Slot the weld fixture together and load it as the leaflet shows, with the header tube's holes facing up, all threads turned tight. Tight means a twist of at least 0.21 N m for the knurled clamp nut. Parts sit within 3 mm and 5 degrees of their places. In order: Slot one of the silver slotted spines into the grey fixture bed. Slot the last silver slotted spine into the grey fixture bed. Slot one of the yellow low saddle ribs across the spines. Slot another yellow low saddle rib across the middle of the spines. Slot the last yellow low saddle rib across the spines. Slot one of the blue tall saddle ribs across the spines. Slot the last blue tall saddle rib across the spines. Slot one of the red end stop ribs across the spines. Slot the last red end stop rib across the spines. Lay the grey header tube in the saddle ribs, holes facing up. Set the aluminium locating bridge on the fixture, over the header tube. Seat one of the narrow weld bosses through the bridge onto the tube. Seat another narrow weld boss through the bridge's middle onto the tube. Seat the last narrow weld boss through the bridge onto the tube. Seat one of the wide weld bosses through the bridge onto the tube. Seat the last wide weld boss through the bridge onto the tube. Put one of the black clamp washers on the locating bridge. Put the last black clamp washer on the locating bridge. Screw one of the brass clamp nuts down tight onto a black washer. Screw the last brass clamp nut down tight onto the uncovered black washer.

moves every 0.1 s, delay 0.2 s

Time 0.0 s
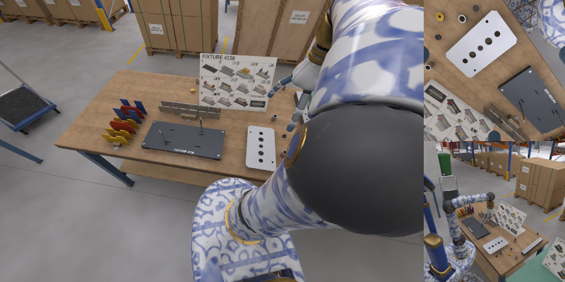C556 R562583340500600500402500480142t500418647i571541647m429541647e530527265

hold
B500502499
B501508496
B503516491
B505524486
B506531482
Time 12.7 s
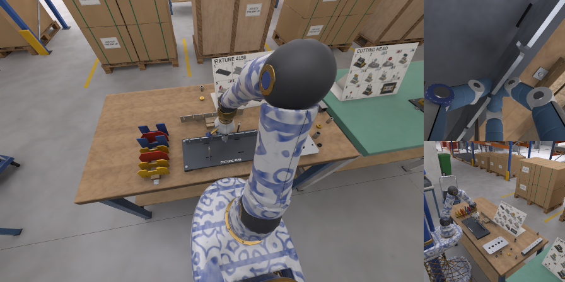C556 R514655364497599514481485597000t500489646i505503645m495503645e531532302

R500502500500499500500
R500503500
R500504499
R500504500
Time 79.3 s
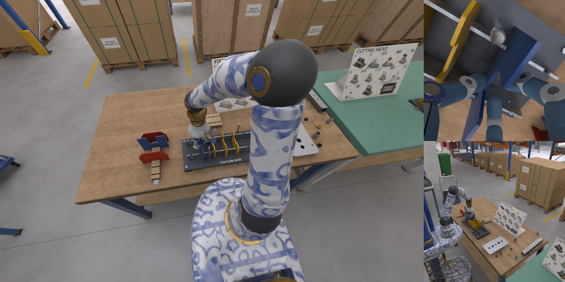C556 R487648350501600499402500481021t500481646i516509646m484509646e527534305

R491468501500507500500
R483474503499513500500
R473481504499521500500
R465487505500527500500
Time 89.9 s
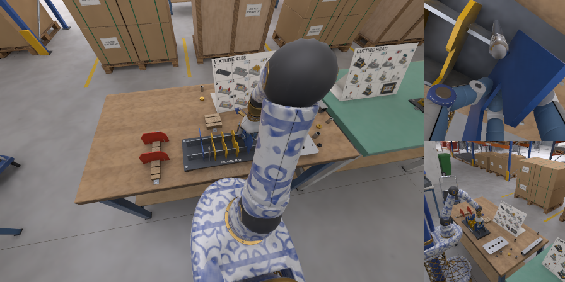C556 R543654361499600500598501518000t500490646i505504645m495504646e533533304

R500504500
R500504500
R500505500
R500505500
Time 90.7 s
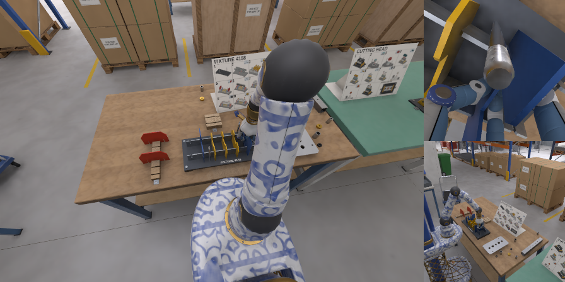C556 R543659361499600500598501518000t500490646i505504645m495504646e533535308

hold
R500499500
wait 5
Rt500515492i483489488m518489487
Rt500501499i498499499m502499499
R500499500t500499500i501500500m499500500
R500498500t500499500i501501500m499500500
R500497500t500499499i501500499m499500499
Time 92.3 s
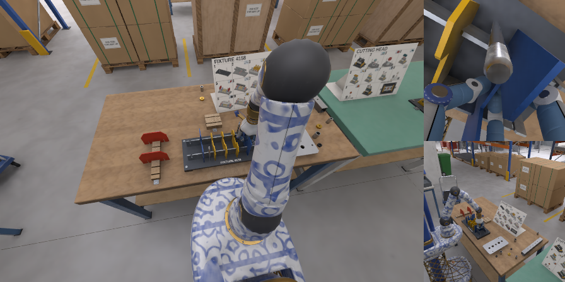C556 R543658361499600500598501519006t500487646i508506645m492506646e533535307

R500462500i504501501m497501501
R498461500
R495464499
R485470497
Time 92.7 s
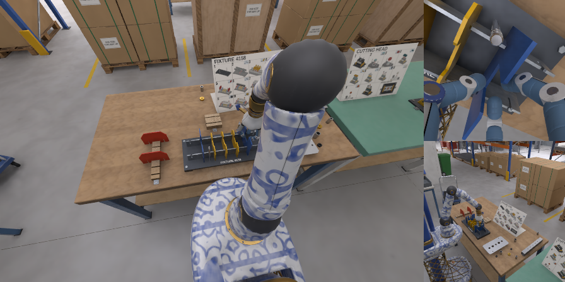C556 R543646361499600501598501519021t500481646i515509646m484510646e533531299

R473476495
R460483493499499500500
R452488492499497500500
R447492491499491501500
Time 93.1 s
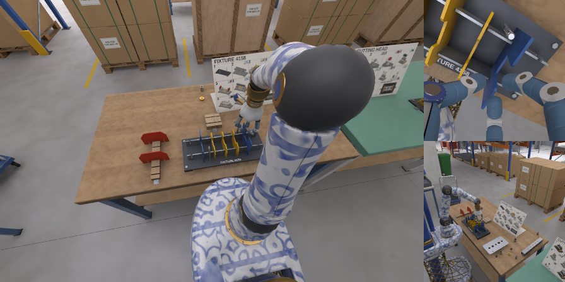C556 R537633359499600501598501519021t500481647i516509646m484509646e532528289

R446495490500485501500
R446497490500481501500
R446499490500477500500
R446501490500474500500
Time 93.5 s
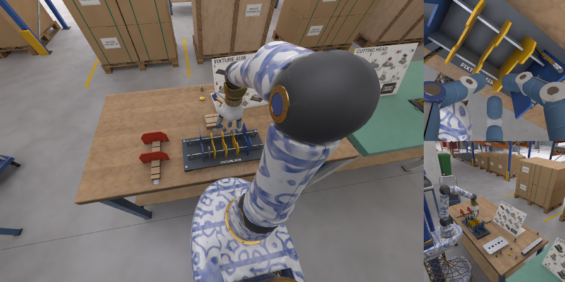C556 R516629355499600500595500530021t500481647i516509646m484509646e530528285

R446502490500472501500
R446502490500470501500
R446503490499468501500
R446504491499467501500
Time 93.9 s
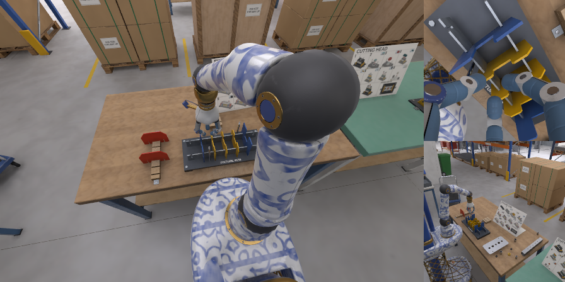C556 R493629351500600500579500562021t500481647i516509646m484509646e526528287

R446505491500468501500
R446505490500469501500
R446505490500470501500
R446507491500472501500
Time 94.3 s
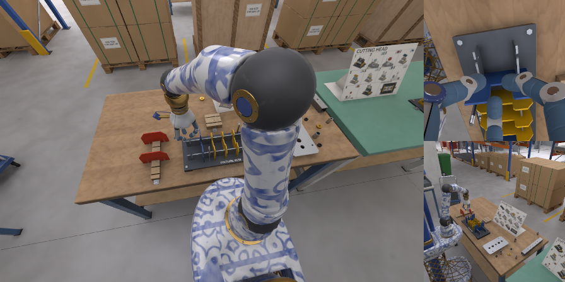C556 R471631346500600500542500591021t500481647i516509646m484509646e519531293

R447508490500475501500
R449510491500478501500
R453512491500482501500
R463514493500487501500
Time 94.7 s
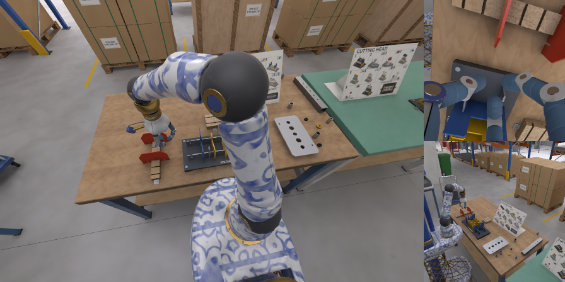C556 R448633342501600499503501600021t500481647i516509646m484509646e508536300

R473515495501492501500
R486516498
R495516500500499501500
R500510500
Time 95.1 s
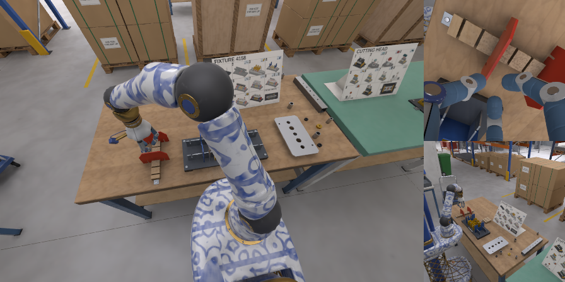C556 R432639338501600499483501598021t500481647i516509646m484509646e498542305

hold
R500500500
hold
R501501501
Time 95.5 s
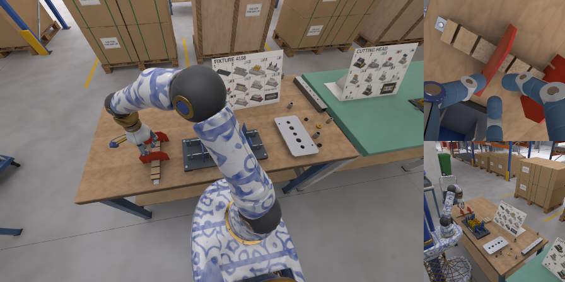C556 R431643338500600499482501598021t500481647i516509646m484509646e496544306

R501507500
R501514500501500500500
R501521500
R501523500
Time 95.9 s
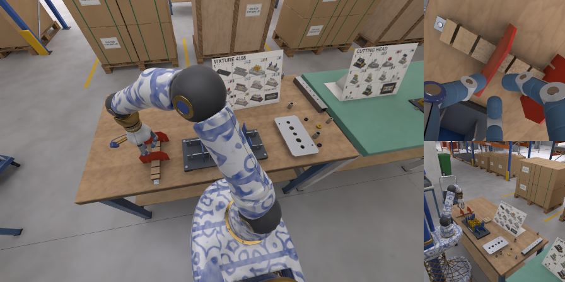C556 R431644338500600499482500598021t500481647i516509646m484509646e495544307

R500521500
R500516500
R500508500
hold
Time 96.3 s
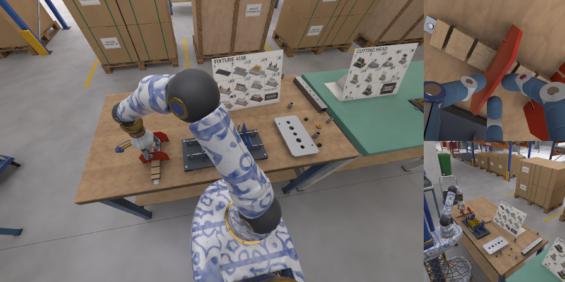C556 R431653338500600500482500598021t500481647i516509646m484509646e493547309

hold
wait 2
Rt500505500i497498500m504498500
hold
Rt500505500i496498500m504497500
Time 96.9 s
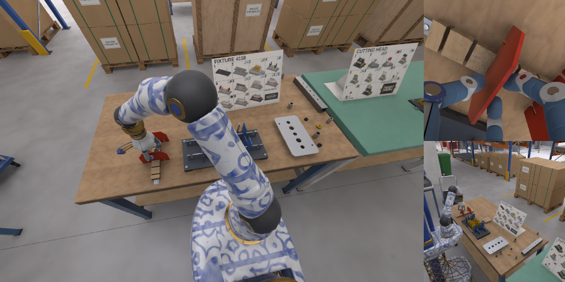C556 R431656338500600500482500598021t500481647i516509646m484509646e492548309

Rt500505500i496498500m504497500
Rt500505500i496498500m504497500
Rt500505500i496498500m504498500
Rt500500499i498499500m505497500
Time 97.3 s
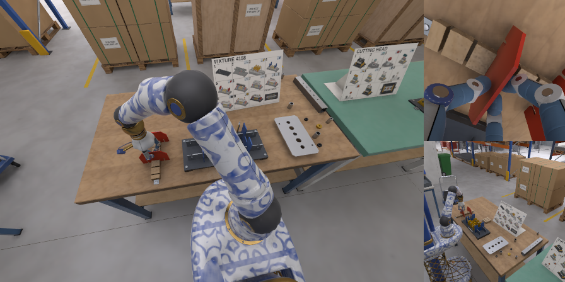C556 R431656338500600500482500598009t500488647i511507646m489506647e492548309

Rt500499499i501500500m505496499
Rm506496499
Rt500512495i488492493m512492492
Rt500522488i476486482m523486481
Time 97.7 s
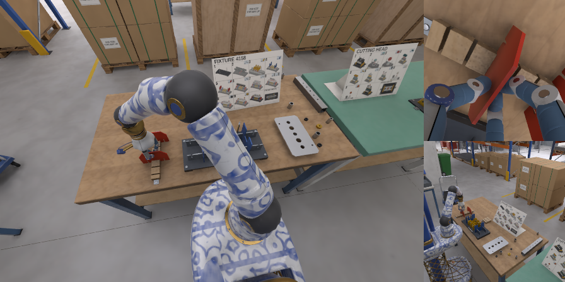C556 R431656338500600500482500598006t500487647i510506647m493505647e492548309

Rt500529482i469482473m529482471
R500494500t500527482
R500485500
R501475500500499500500
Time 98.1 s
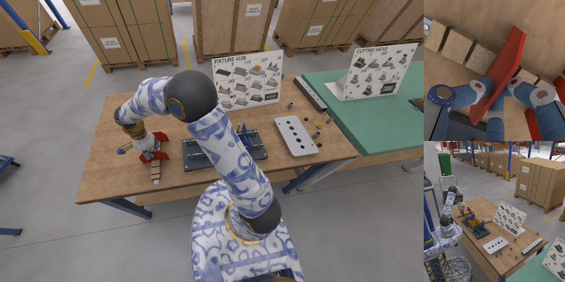C556 R431656338500600500482500598000t500491646i506504645m496504646e492548309

R503466501500498500500
R507463502500493500500
R513465503500486500500
R519469504500480499500
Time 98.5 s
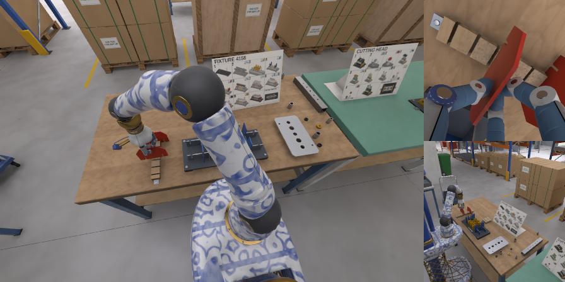C556 R432645339500600500479499598000t500491646i506504645m496504646e495544307

R524474504499476499500
R525479504499474499500
R526482505500474500500
R526485505500474500500
